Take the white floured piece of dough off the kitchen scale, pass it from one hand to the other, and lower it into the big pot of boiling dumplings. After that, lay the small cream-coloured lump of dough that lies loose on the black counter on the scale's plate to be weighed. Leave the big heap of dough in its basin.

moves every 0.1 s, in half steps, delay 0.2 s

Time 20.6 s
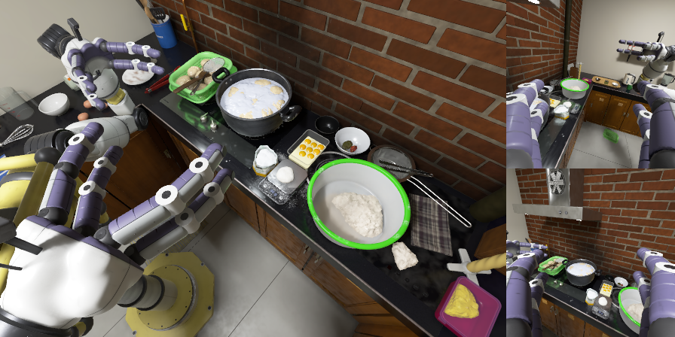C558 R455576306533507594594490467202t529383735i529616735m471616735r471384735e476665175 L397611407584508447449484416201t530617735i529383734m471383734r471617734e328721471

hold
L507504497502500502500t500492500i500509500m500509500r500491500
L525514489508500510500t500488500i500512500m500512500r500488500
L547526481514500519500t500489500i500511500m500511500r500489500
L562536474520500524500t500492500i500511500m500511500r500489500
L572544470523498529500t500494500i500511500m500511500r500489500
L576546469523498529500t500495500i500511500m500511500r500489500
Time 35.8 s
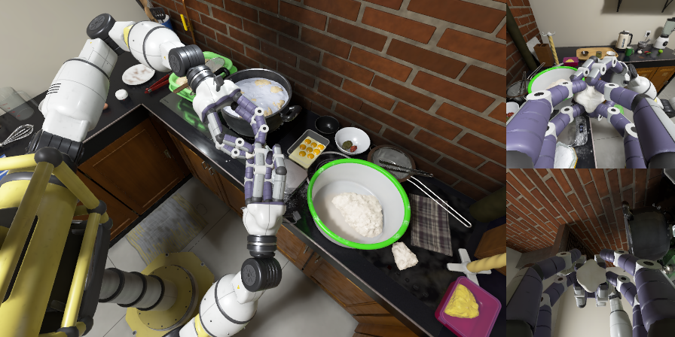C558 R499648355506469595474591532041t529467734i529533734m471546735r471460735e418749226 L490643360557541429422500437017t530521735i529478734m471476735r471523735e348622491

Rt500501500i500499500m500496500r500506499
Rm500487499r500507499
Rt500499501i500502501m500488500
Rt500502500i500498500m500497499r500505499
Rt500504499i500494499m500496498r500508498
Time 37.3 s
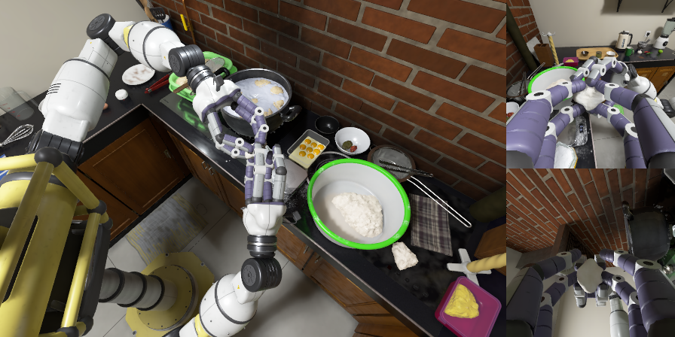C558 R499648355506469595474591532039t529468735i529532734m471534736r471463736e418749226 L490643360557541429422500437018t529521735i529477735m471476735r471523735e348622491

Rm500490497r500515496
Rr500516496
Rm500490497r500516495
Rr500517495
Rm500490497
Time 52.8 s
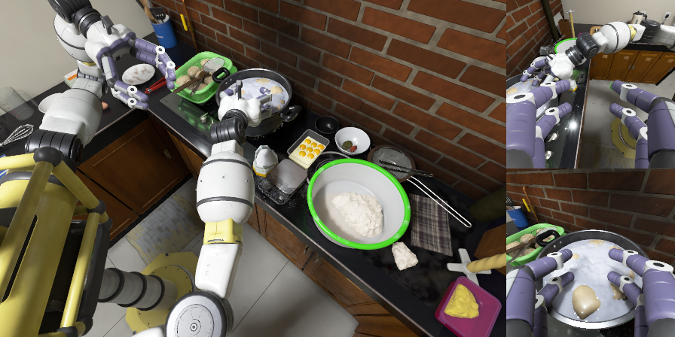C558 R486667441515540590599500484079t529448735i529552735m471553735r471447735e465642247 L414623406564557449438500421089t530558734i529443734m471442734r471558734e301669489

hold
hold
hold
hold
hold
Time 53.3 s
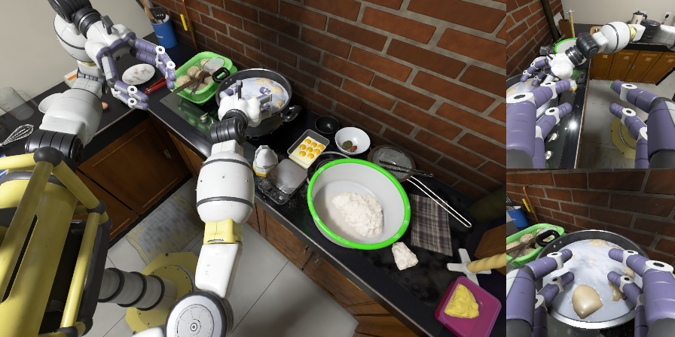C558 R486667441515540590599500484079t529448735i529552735m471553735r471447735e465642247 L414623406564557449438500421089t530558734i529443734m471442734r471558734e301669489

hold
hold
hold
hold
hold
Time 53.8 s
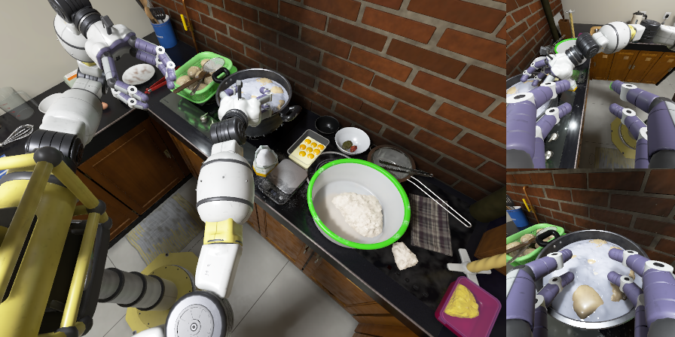C558 R486667441515540590599500484079t529448735i529552735m471553735r471447735e465642247 L414623406564557449438500421089t530558734i529443734m471442734r471558734e301669489

hold
hold
hold
hold
hold
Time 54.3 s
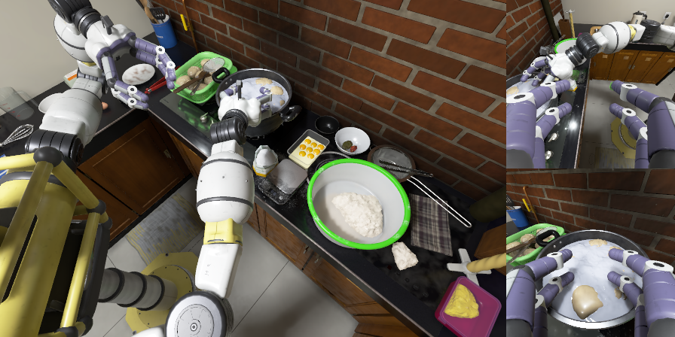C558 R486667441515540590599500484079t529448735i529552735m471553735r471447735e465642247 L414623406564557449438500421089t530558734i529443734m471442734r471558734e301669489

hold
hold
hold
hold
hold
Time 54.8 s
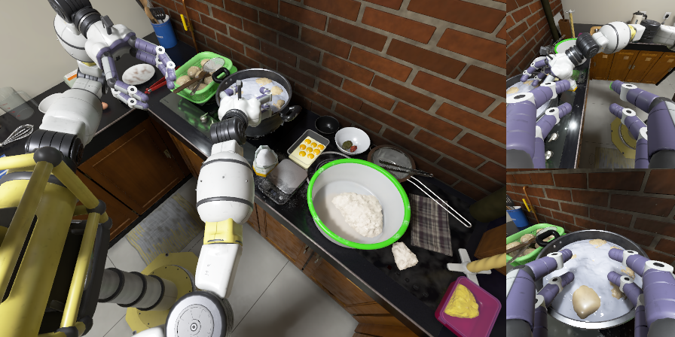C558 R486667441515540590599500484079t529448735i529552735m471553735r471447735e465642247 L414623406564557449438500421089t530558734i529443734m471442734r471558734e301669489

hold
hold
hold
R501476486t500493500i500507500m500507500r500493500
R502452472500502500500t500492500i500508500r500492500
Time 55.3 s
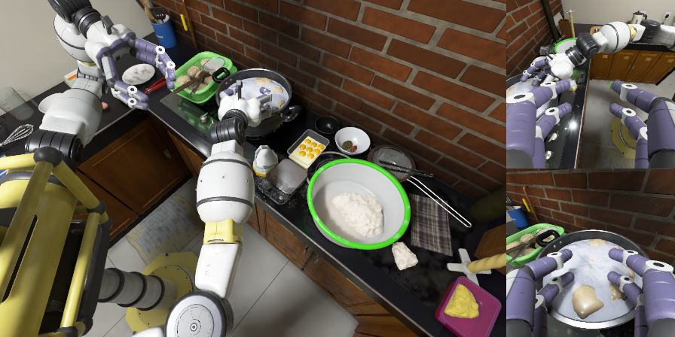C558 R486667441515540590599500484079t529448735i529552735m471553735r471447735e465642247 L414623406564557449438500421089t530558734i529443734m471442734r471558734e301669489

R504430450m500506500
R507428438498504502500
R522434423498506502500
R530452412496504501500
R540474404496504501500
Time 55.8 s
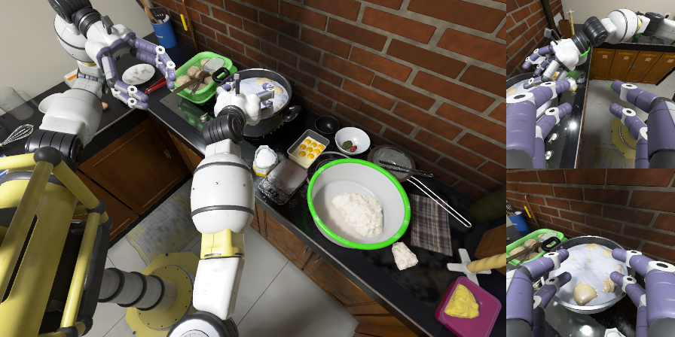C558 R488651427519541589598500480094t529440735i529560735m471559735r471440735e469633235 L414623406565557449438500421089t530558734i529443734m471442734r471558734e301669489

R546494403495504503500
R550506404495504503500
R550508404495504503500
R551510402495504503500
R552510405494504501500
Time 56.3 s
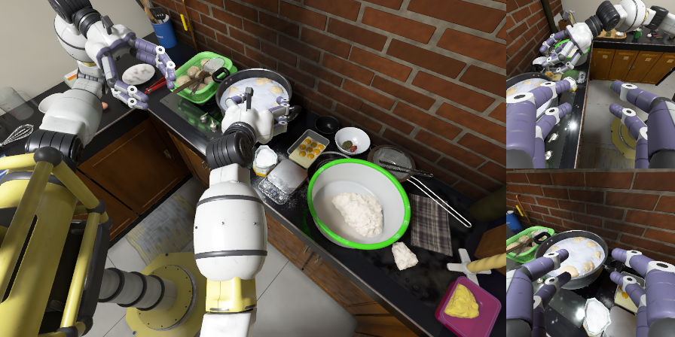C558 R500648403523543587597500475094t529440735i529560735m471560735r471440735e475630215 L414623406565557449438500421089t530558734i529443734m471442734r471558734e301669489

R552510406494506501500
R554510405493506503500e502494421
R556512405495506503500e500496422
R560512404495506503500
R560510406495504503500
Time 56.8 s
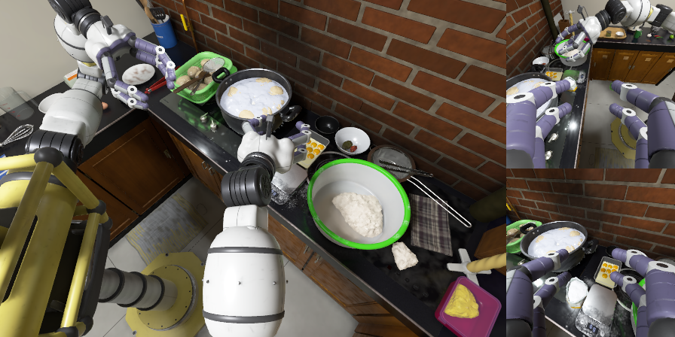C558 R516651374528546584595500469094t529440735i529560735m471560735r471440735e477631188 L414623406565557449438500421089t530558734i529443734m471442734r471558734e301669490

R562512408496504501500
R565512411496506501500
R565514413496506501500
R567512414498506502500
R569512414498506502500
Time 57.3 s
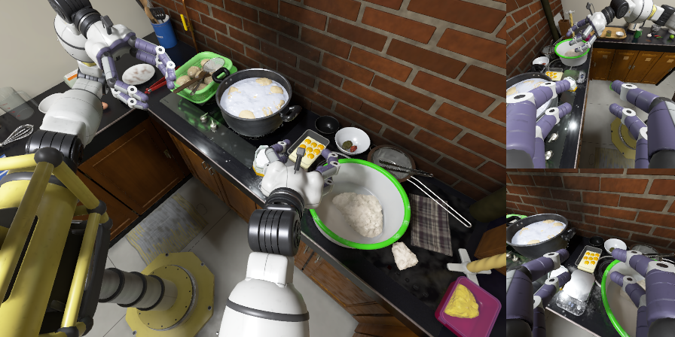C558 R531654352531548582593500464094t529440735i529560735m471560735r471440735e476634172 L414623406565557449438500421089t530558734i529443734m471442734r471558734e301669490

R568512416498506502500e488504449
R570512416498506502500
R574512415498506500500
R574514417498506500500
R573512421500506500500
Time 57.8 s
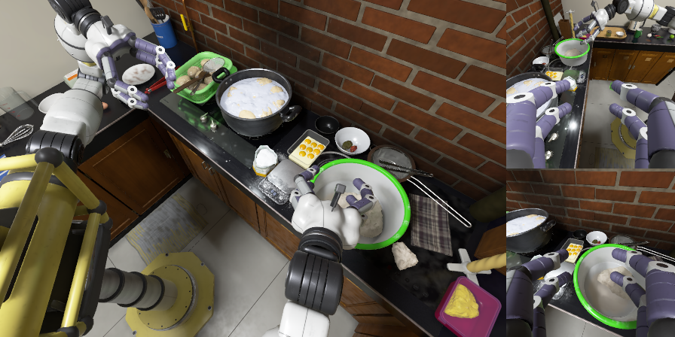C558 R550657328535550580592500460094t529440735i529560735m471560735r471440735e473638157 L414623406565557449438500421089t530558734i529443734m471442734r471558734e301669490

R575510423500508500500
R575512421
R575514421500506500500
R578518420500508500500
R574520425500508498500
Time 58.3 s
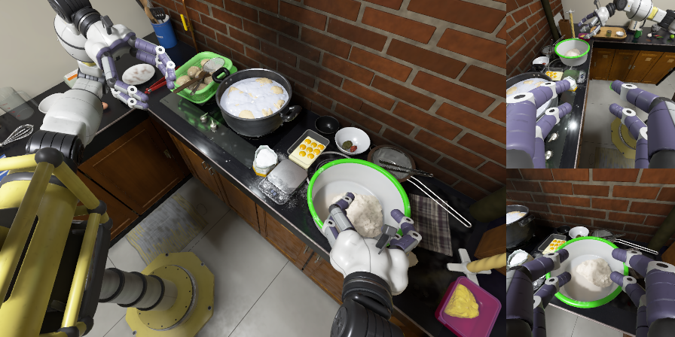C558 R571660306538550578590500456094t529440735i529560735m471560735r471440735e471644149 L414623406565557449438500421089t530558734i529443734m471442734r471558734e301669490

R574530429498508498500e496512489
R575542432500508498500
R572556437
R566568446500506498500
R557574461500508498500
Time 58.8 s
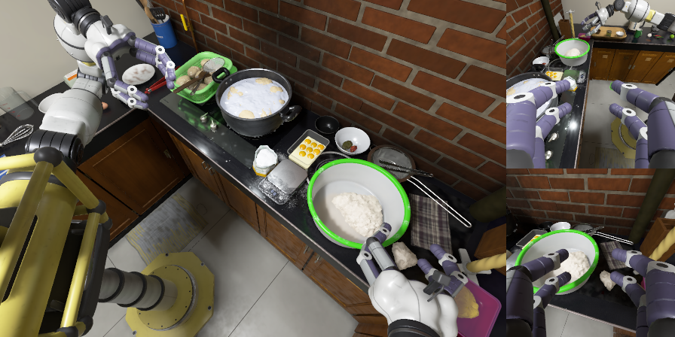C558 R591668286541549577588501452094t529440735i529560735m471560735r471440735e470650146 L414623406565557449438500421089t530558734i529443734m471442734r471558734e301669490

R546574473503506496500
R536572483503506496500
R529568490
R522556494
R515542497500504498500
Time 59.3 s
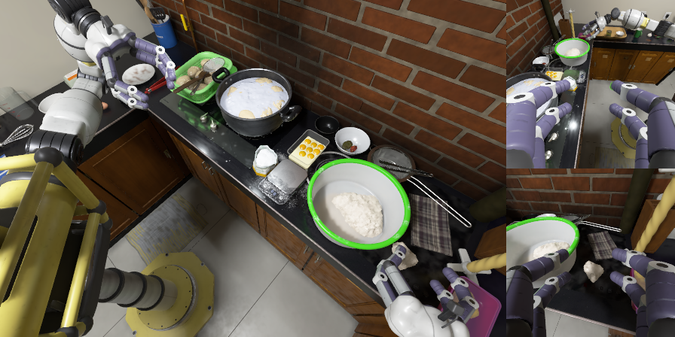C558 R605688277544548576587501450094t529440735i529560735m471560735r471440735e470662149 L415623406564557449438500421089t530558734i529443734m471442734r471558734e301669490

R508522500
R502506500
hold
hold
hold
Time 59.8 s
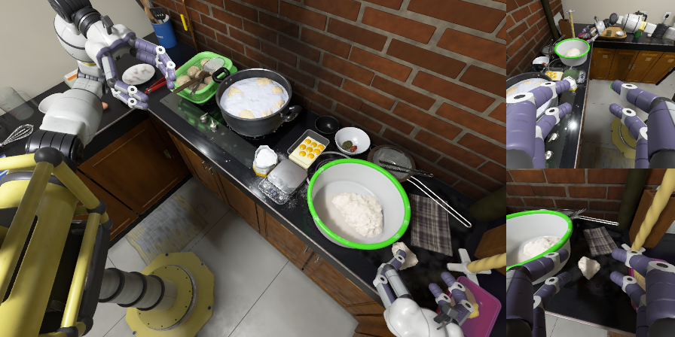C558 R608695276545547576586500449094t529440735i529560735m471560735r471440735e470668151 L414623406564557449438500421089t530558734i529443734m471442734r471558734e301669490

hold
hold
hold
hold
hold
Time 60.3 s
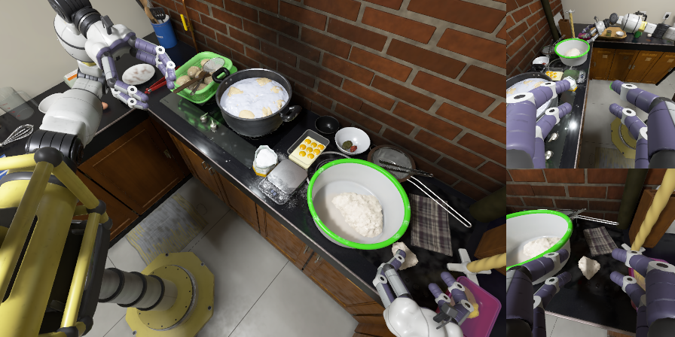C558 R607695277546547576586500448094t529440735i529560735m471560735r471440735e470667151 L414623406564557449438500421089t530558734i529443734m471442734r471558734e301669490

R509520514502496498500t500501500i500499500m500499500r500501500
R517540528505494497500t500504499i500494499m500494499r500506499
R521556537507494497500t500501500i500499500m500499500r500501500
R521550537507494495500t500503500i500495500m500495500r500505500
R519542535505496495500t500500501i500502500m500502500r500499500
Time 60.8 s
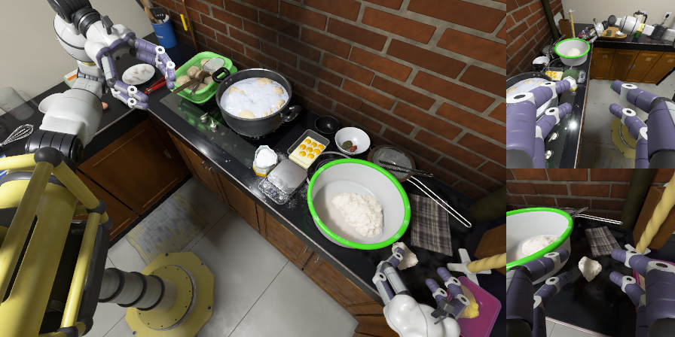C558 R610701281543545578588500452089t529442734i529557734m471557734r471443734e471671155 L414623406564557449438500421089t530558734i529443734m471442734r471558734e301669490

R520536533505498497500m500502500
R518530530t500499500
R515522528i500501500
R512514523
R509510516
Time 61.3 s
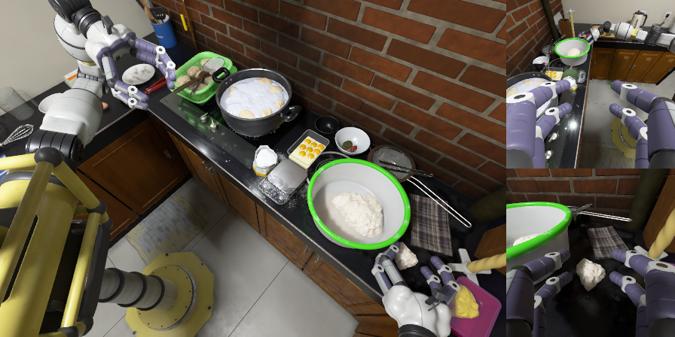C558 R614711290540540582590501456090t529442735i529558734m471558734r471442734e472678172 L414623406564557449438500421089t530558734i529443734m471442734r471558734e301669490

R507506507
hold
R500500500
hold
hold
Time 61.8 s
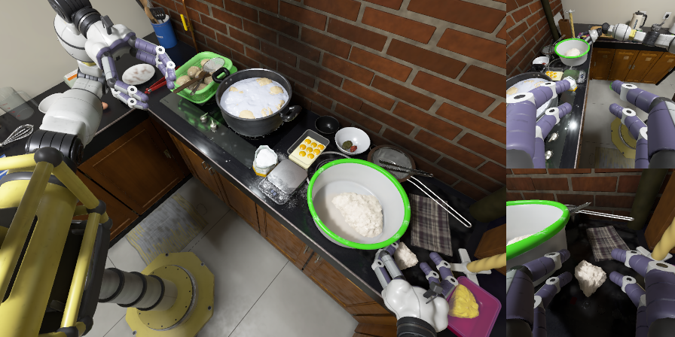C558 R616713293541541582589500455091t529442735i529558734m471558734r471442734e473679177 L414623406564557449438500421089t530558734i529443734m471442734r471558734e301669490

hold
Rt500512500i500488500m500488500r500512500
hold
Rt500512500i500488500m500488500r500512500
Ri500489500m500489500r500511500
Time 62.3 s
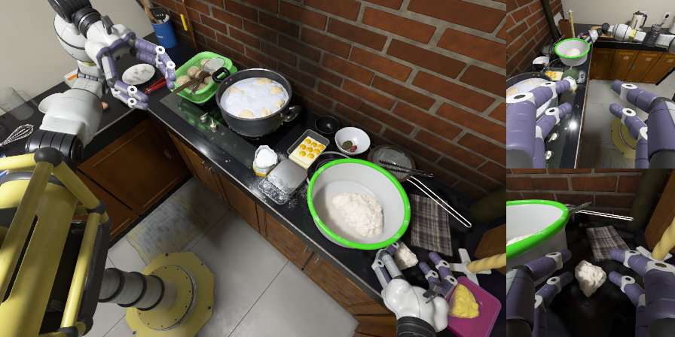C558 R616713293541541581589500455073t529451735i529550734m471550734r471450735e473679177 L414623406564557449438500421089t530558734i529443734m471442734r471558734e301669490

Rt500505500i500495500m500495500r500505500
Rt500505500i500496500m500495500r500505500
Rt500502500m500497500
Rt500502499i500495499m500494499r500506499
Rt500501500i500499500m500498499r500503499
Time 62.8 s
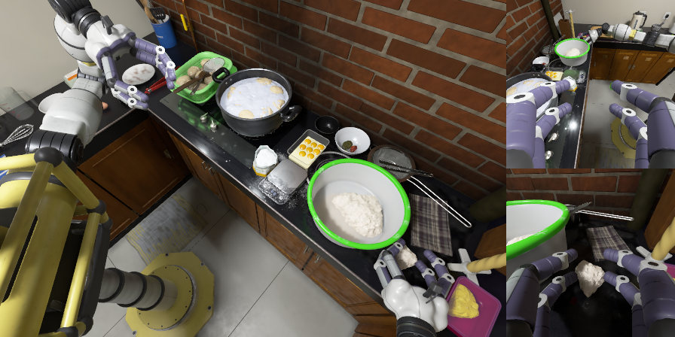C558 R616713293541541581589500455055t529460735i529541734m471543735r471457735e473679177 L414623406564557449438500421089t530558734i529443734m471442734r471558734e301669490

Rt500503500i500497500m500495499r500505499
Rt500501500i500499500m500498499r500503499
Rt500502499i500496499m500494499r500506499
Rt500499500i500501500m500497500r500503500
Ri500502501r500504500
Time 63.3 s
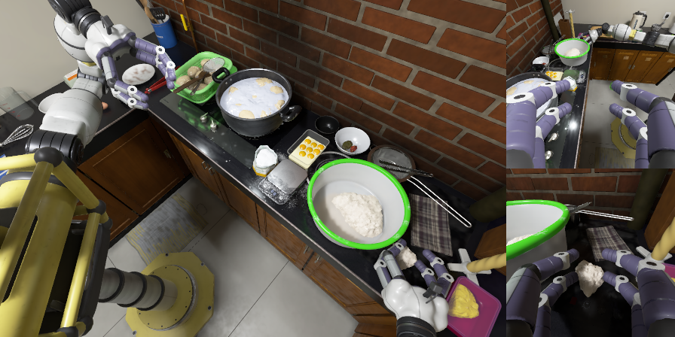C558 R616713293541541581589500455049t529462734i529537734m471541734r471458735e473679177 L414623406564557449438500421089t530558734i529443734m471442734r471558734e301669490

Rm500497500
hold
Rm500496500r500504499
Ri500499500r500504499
Rt500511501i500489500m500487500r500513500
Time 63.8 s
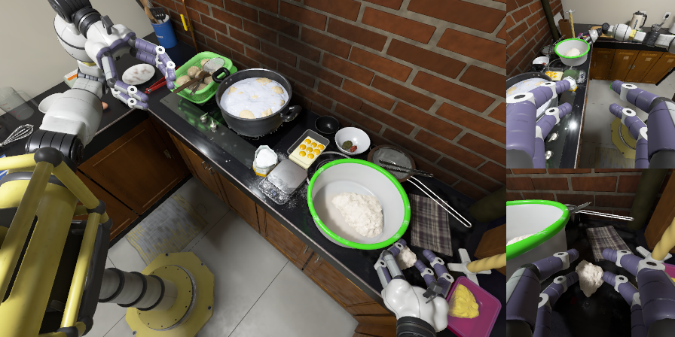C558 R616713293541541581589500455051t529462734i529539735m471540735r471460735e473679177 L414623406564557449438500421089t530558734i529443734m471442734r471558734e301669490

Rt500502500i500496499m500495499r500505499
Rt500503499i500495499m500493498r500507498
Rt500502500i500499500r500504499
Rt500506499i500495499m500492498r500508498
hold
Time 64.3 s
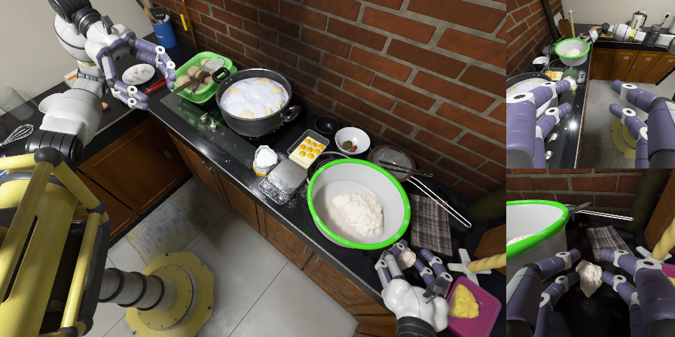C558 R616713293541541581589500455040t529467734i529532734m471537735r471463735e473679177 L414623406564557449438500421089t530558734i529443734m471442734r471558734e301669490

Rt500501500i500499500m500498499r500503499
Rt500501500i500499500m500495499r500505499
Rt500498501i500502501m500499500r500501500
Rt500501500i500498500m500494499r500505499
hold
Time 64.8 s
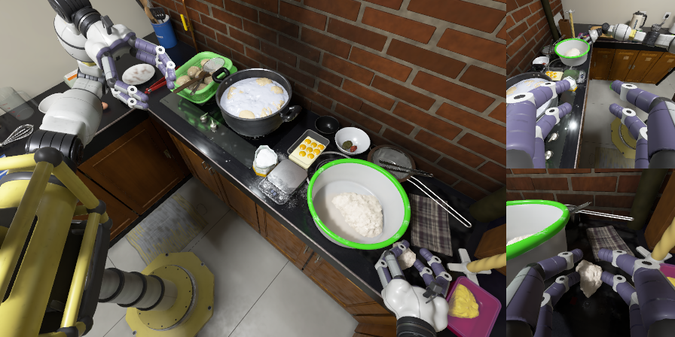C558 R616713293541541581589500455031t529472734i529529734m471536735r471464735e473679177 L414623406564557449438500421089t530558734i529443734m471442734r471558734e301669490

hold
Rt500499501i500502501m500499500r500501500
Rt500502500i500498500m500495499r500505499
Rt500500501i500500501m500499500r500506500
hold
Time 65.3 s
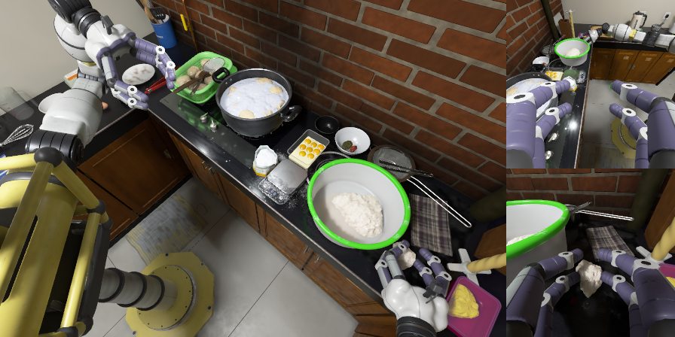C558 R616713293541541581589500455031t529471735i529528734m471535735r471464735e473679177 L414623406564557449438500421089t530558734i529443734m471442734r471558734e301669490

Rt500501500m500498499r500502499
Rt500504499i500495499m500493498r500506498
Rt500500499i500500499m500493500r500507499
Ri500501500m500494500r500506500
Rt500498500m500493499r500507499
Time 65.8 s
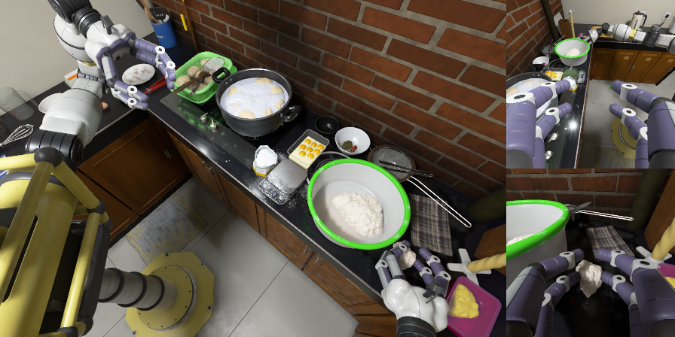C558 R616713293541541581589500455025t529474734i529525734m471535735r471466735e473679177 L414623406564557449438500421089t530558734i529443734m471442734r471558734e301669490

Rm500492499r500507499
Rm500491498r500508498
Rt500501500i500498500m500494498r500506498
R500494498t500504501i500496500m500497499r500503499
R497484495t500499500i500499500m500497499r500504499
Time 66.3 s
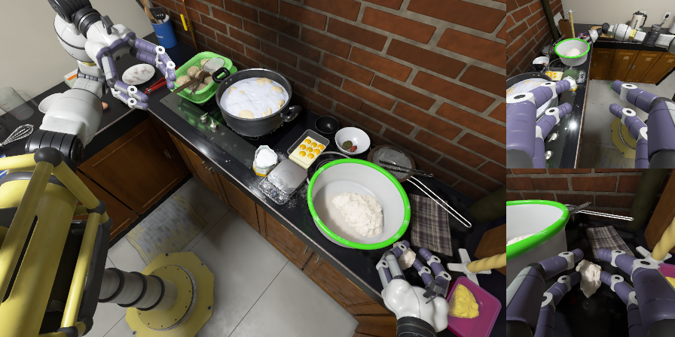C558 R616713293541541581589500455029t529472734i529527734m471531736r471468736e473679177 L414623406564557449438500421089t530558734i529443734m471442734r471558734e301669490

R493474486t500502499i500496499m500492498r500508498
R490468478t500502500i500499500m500497499r500504499
R486466469t500505500i500496499m500494498r500506498
R481466463t500503500r500506498
R478462459t500500501i500500501m500498499r500502499
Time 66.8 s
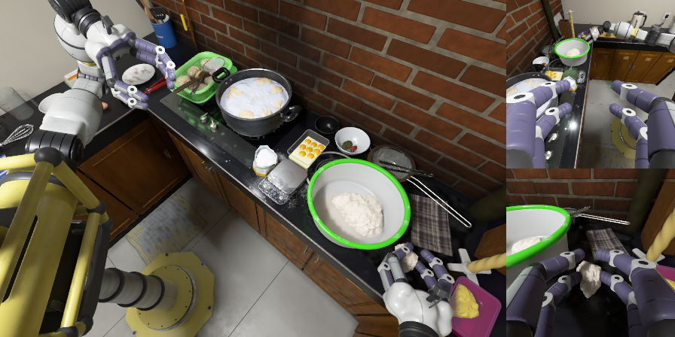C558 R614707289542541581589500454022t529476734i529523734m471531735r471469735e473677171 L414623406564557449438500421089t530558734i529443734m471442734r471558734e301669490

R479462461t500501500i500498500m500495499r500506499
R487476475t500499500i500502500m500498499r500501499
R496492491i500501500m500494499
Rt500501500i500499500m500497499r500504499
Rt500504499i500496499m500495498r500508498
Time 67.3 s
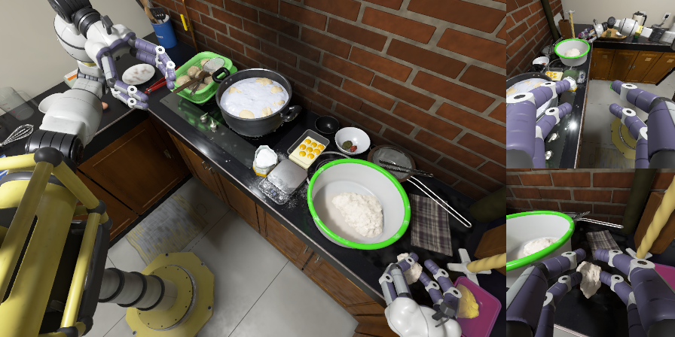C558 R610699280542541581589500454019t529477734i529522734m471531735r471469735e470675158 L414623406565557449438500421089t530558734i529443734m471442734r471558734e301669490

Rr500508498
Ri500497499
Rt500499500i500501500m500498499r500503499
Rt500496501i500504501m500493500r500507500
Rm500491500r500508500
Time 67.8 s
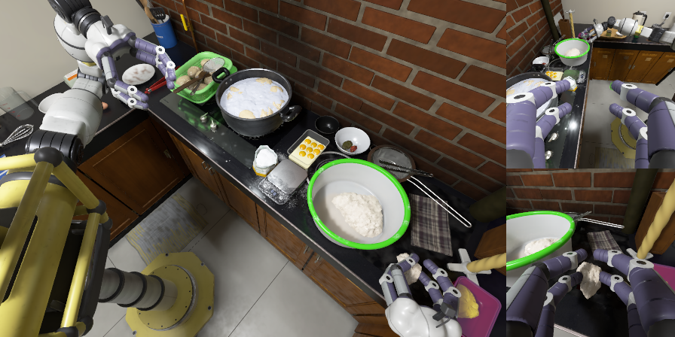C558 R610699280541541581589500455012t529481734i529519733m471530734r471471735e470675158 L414623406564557449438500421089t530558734i529443734m471442734r471558734e301669490

Ri500503501m500490500r500509499
Rm500490499r500509498
Rm500490498r500509497
Rr500510497
Rm500491497r500510497
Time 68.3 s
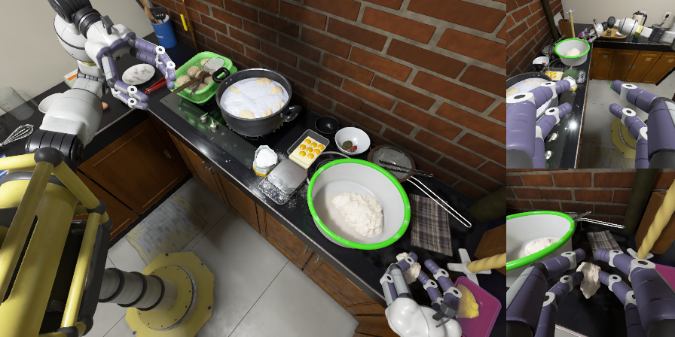C558 R610699280541541581589500455020t529477734i529523734m471526736r471473736e470675158 L414623406564557449438500421089t530558734i529443734m471442734r471558734e301669490

Rr500510496
Rm500491496r500510496
Rm500491496r500510496
Rm500491496
hold
